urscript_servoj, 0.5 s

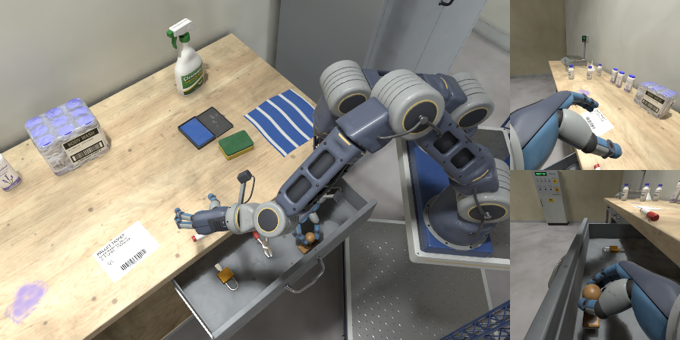R joints -17 66 0 122 -49 -57 56, 549 133 78, -35 62 -70, 91 41 -10, 22, tips 13 21 104, 17 55 105, 3 57 105, -11 50 102. L joints -4 40 -31 101 122 42 -59, 848 219 382, 50 -65 -58, -79 -61 0, 69, tips 13 2 105, 20 -78 106, 5 -81 105, -8 -34 56. Torso joints 627. Camera 693 669 1240, 3 -55 -84, -100 -9 2
servoj([-0.2997, 1.1489, 0.0015, 2.1336, -0.8478, -0.9926, 0.9858]) # right
rq_move(185) # right
set_thumb([0.013, 0.021, 0.104]) # right
set_index([0.017, 0.055, 0.105]) # right
set_middle([0.003, 0.057, 0.105]) # right
set_ring([-0.011, 0.050, 0.102]) # right
servoj([-0.0762, 0.6930, -0.5329, 1.7622, 2.1375, 0.7358, -1.0229]) # left
rq_move(36) # left
set_thumb([0.013, 0.002, 0.105]) # left
set_index([0.020, -0.078, 0.106]) # left
set_middle([0.005, -0.081, 0.105]) # left
set_ring([-0.008, -0.034, 0.056]) # left
set_torso([0.627])

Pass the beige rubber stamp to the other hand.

servoj([-0.2232, 0.9078, -0.0281, 2.2844, -0.9252, -0.9789, 1.0952]) # right
rq_move(231) # right
set_thumb([0.014, 0.040, 0.098]) # right
set_index([0.017, 0.043, 0.101]) # right
set_middle([0.003, 0.049, 0.102]) # right
set_ring([-0.010, 0.048, 0.102]) # right
servoj([-0.1022, 0.7466, -0.5056, 1.7235, 2.1608, 0.7920, -1.0961]) # left
rq_move(100) # left
set_thumb([0.013, -0.010, 0.105]) # left
set_index([0.020, -0.073, 0.105]) # left
set_middle([0.005, -0.074, 0.105]) # left
set_ring([-0.008, -0.034, 0.055]) # left
